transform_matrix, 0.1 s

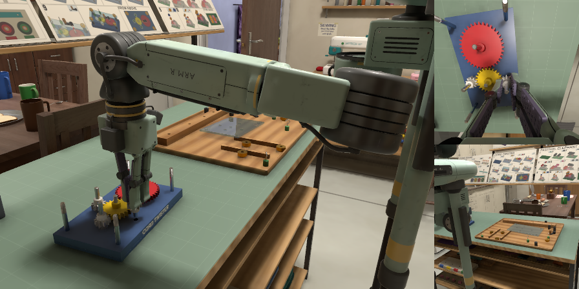R 553 385 78, 2 0 -100, -100 -1 -2, 15. Base. Camera 166 795 384, 43 -83 -36, -88 -47 0
matrix: 0.006 -1.000 0.016 0.553 -1.000 -0.006 -0.002 0.385 0.002 -0.016 -1.000 0.078; gripper: 0.015
base: 0.000 0.000 0.000

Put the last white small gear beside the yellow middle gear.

matrix: 0.010 -1.000 0.015 0.553 -1.000 -0.010 -0.001 0.385 0.002 -0.015 -1.000 0.073; gripper: 0.009
